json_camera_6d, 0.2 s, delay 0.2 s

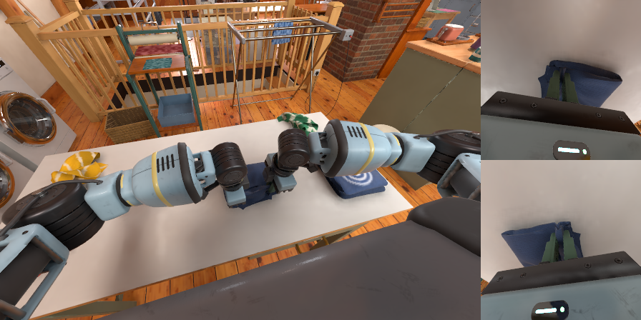R 103 91 567, -10 57 81, 25 81 -54, 11. L -19 120 543, 3 55 84, -26 -80 53, 7. Base. Head -15 50. Camera 1314, 0 -64 -77
{"right": {"position": [0.103, 0.091, 0.567], "rotation": [0.963, -0.148, 0.226, 0.250, 0.807, -0.536], "gripper": 0.011}, "left": {"position": [-0.019, 0.120, 0.543], "rotation": [-0.966, 0.232, -0.116, -0.258, -0.805, 0.535], "gripper": 0.007}, "base": [0.000, 0.000, 0.000], "head": [-0.261, 0.873]}

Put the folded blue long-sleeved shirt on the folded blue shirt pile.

{"right": {"position": [0.104, 0.080, 0.556], "rotation": [0.963, -0.149, 0.224, 0.250, 0.803, -0.541], "gripper": 0.005}, "left": {"position": [-0.020, 0.109, 0.534], "rotation": [-0.965, 0.232, -0.119, -0.259, -0.804, 0.536], "gripper": 0.004}, "base": [0.000, 0.000, 0.000], "head": [-0.261, 0.873]}
